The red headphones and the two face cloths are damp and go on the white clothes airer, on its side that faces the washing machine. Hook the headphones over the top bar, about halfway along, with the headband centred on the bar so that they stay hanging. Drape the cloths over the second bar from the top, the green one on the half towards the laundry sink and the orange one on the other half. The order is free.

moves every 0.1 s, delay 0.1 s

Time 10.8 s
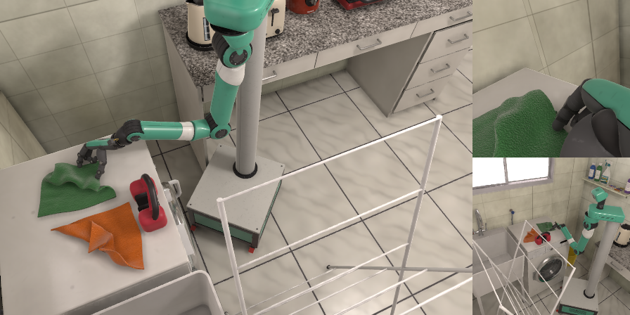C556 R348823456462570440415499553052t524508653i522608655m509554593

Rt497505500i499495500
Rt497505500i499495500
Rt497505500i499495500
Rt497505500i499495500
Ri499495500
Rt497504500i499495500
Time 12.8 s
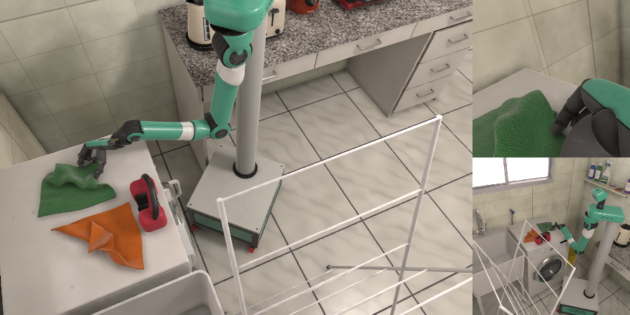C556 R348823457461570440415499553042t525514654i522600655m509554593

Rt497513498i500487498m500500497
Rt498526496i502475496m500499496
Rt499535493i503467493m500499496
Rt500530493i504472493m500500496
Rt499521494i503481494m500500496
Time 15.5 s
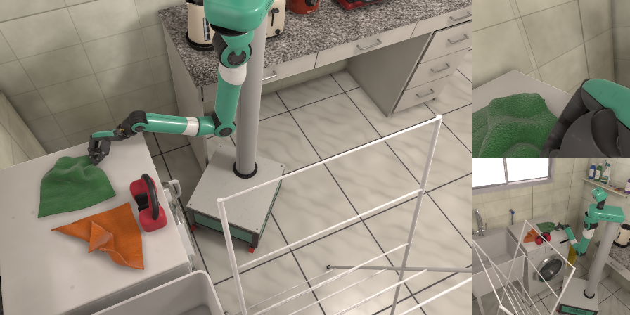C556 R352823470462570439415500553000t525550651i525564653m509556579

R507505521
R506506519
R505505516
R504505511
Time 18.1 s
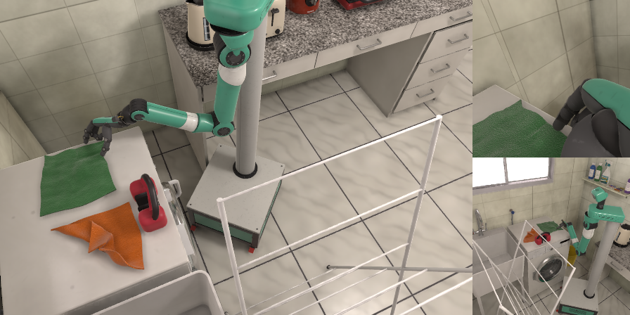C556 R350817480457571443420500560056t521506653i521610655m509554593

R494513495
R495514496500501500500
R497512496
R498510497
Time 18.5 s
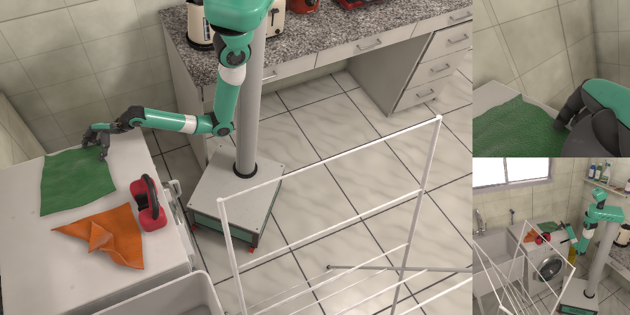C556 R347823478457570444421500561056t522506653i521610655m509554593

R499508499
hold
Rt497501500
hold
Rt497505500i499497500
Rt497511500i499492500
Rt497514500i499488500
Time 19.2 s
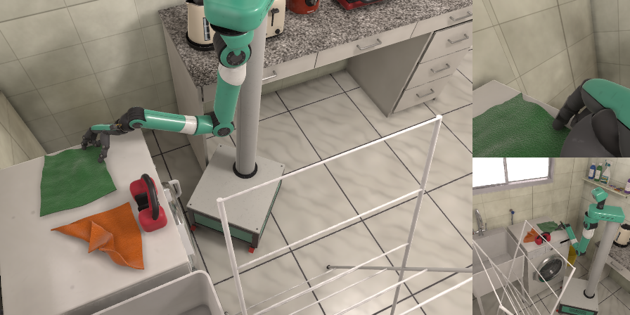C556 R347823478456570444421500561056t524506653i522610655m509554593

Rt497513500i499488500
R501506499t497504500i499494500
Rt497511499i500489499m500500498
Rt499523497i502477497m500499496
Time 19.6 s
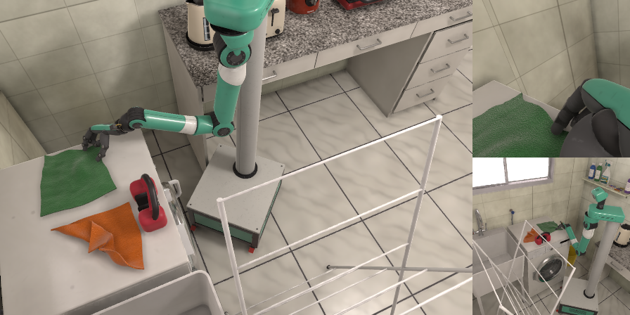C556 R347823478456570444421499561041t524516653i522601655m509554593

Rt500534493i504467493
Rt499530493i503472493m500500496
Rt498516496i501486497m500500496
Rt497502501i499499502m500500496
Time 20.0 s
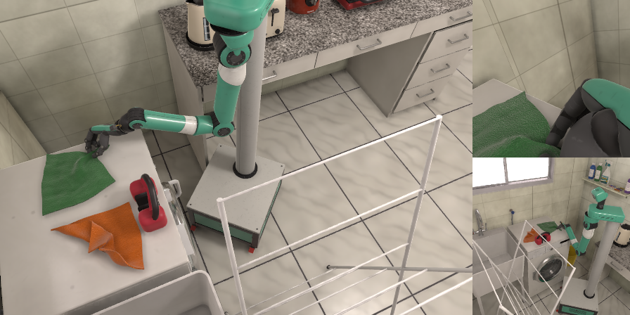C556 R347824477456570444421500561000t526546649i525571649m509554588

Rt497498502i499504503m500500496
Rt496497502m500500496
Ri499504502m500500496
Rt496496502i499504502m500501497
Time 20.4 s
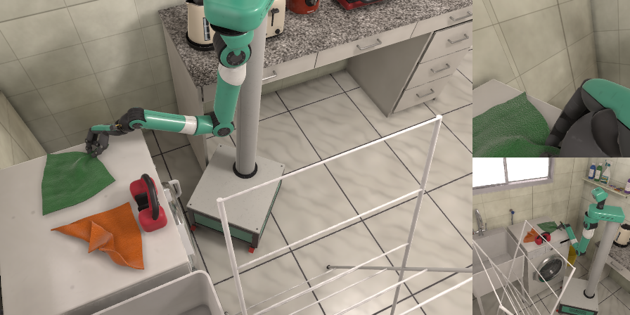C556 R347823478456570444421500561000t525545650i525573652m509554583

Rt496495502i499504502m500501499
Rm500501502
Rm500500504
Rm500499505
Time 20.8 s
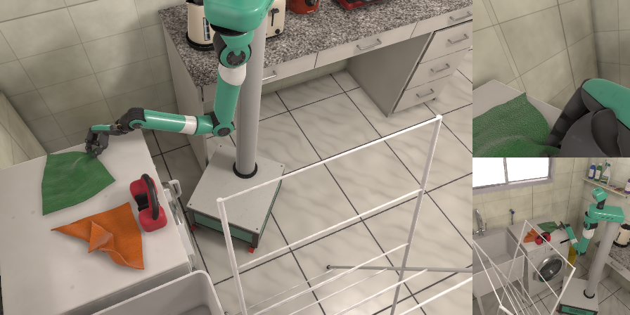C556 R347823478456570444421500561001t525544651i524575654m509555583

Rt497503500i500496499m500499504
Rt498513496i502486495m500500501
Rt500524491i504475490m500501498
Rt500525490i504476490m500500496
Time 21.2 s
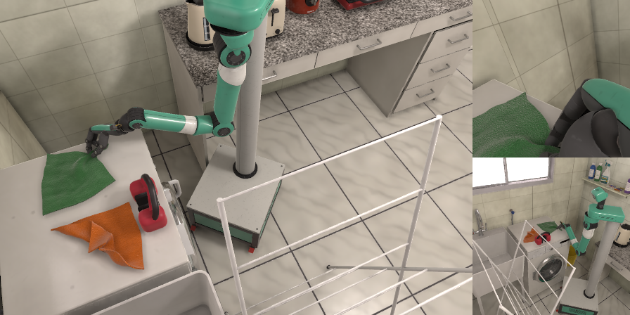C556 R347823478456570444421500561000t525547651i525571653m509554585

Rm500500496
Rt500525490i505476490m500500496
Rt500526489i505475489m500501497
Rm500501498
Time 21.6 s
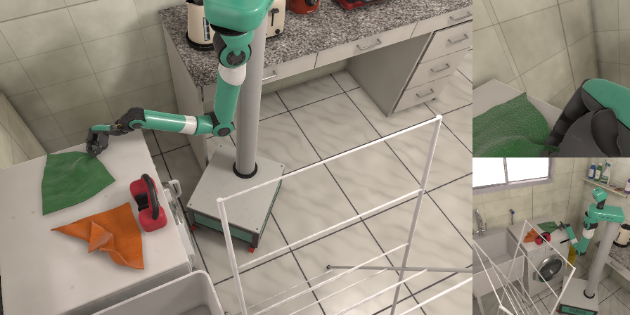C556 R347823478456570444421500561000t525547651i525570653m509555580

hold
Ri505474489
Rm500500499
hold
Rt500527488i505474488
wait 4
R500500499
R500494498
R499487497
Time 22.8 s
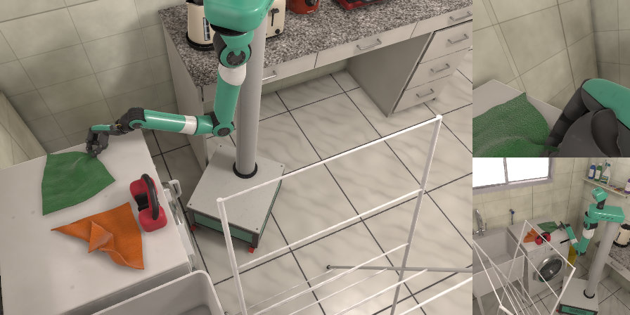C556 R347823477456570444421500561000t525547652i525570653m509556579

R498481496
R498479496
R498477495
R497475494
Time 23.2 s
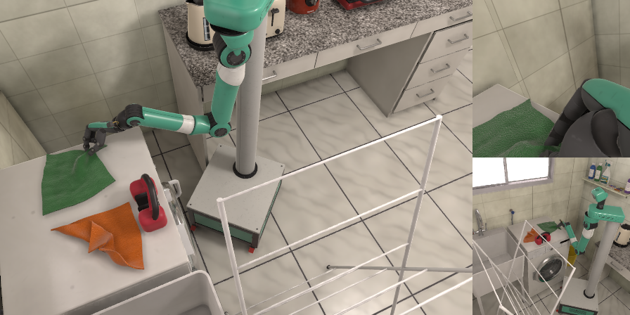C556 R346815476457571444421500561000t525547652i525570653m509556579

R496471493
R497469492
R497470491
R497477493
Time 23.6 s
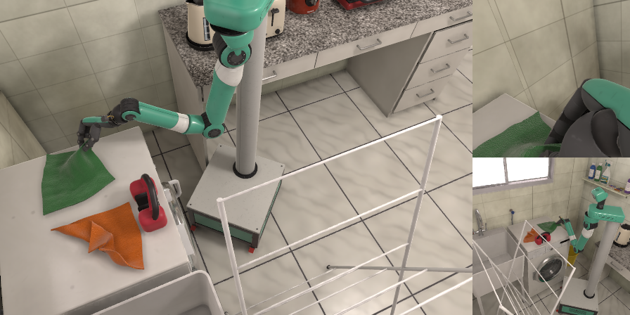C556 R345802472456571444421500561000t525547652i525570653m509556579

R498486497
R499494499
hold
hold
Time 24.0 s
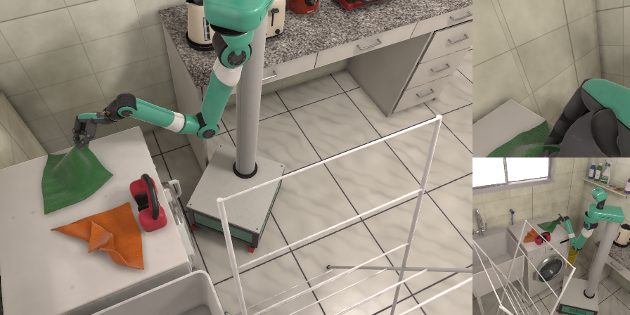C556 R344797471457571444421500561000t525547652i525570653m509556578

hold
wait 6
R500494499
R499486497500499501500
R498474494500498502500
